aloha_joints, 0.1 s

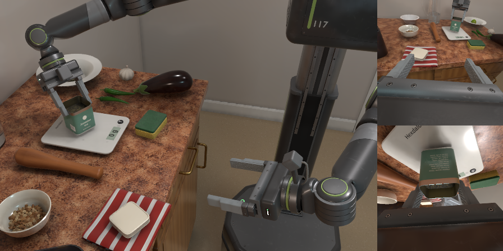R joints -3 74 41 114 -89 -114, 320 -697 99, 29 50 -82, -87 50 0, 68. L joints 55 -18 32 71 -77 88, 558 -236 159, -25 -93 -26, -97 25 0, 104. Torso joints 860. Camera 1060 -203 705, -76 -17 -63, -23 97 1
[0.962, -0.309, 0.554, 1.241, -1.352, 1.531, 0.94, -0.058, 1.283, 0.715, 1.994, -1.545, -1.996, 0.61, 0.860]

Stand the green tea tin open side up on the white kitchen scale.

[0.962, -0.309, 0.553, 1.241, -1.352, 1.531, 0.94, -0.044, 1.270, 0.698, 1.975, -1.547, -2.005, 0.51, 0.860]
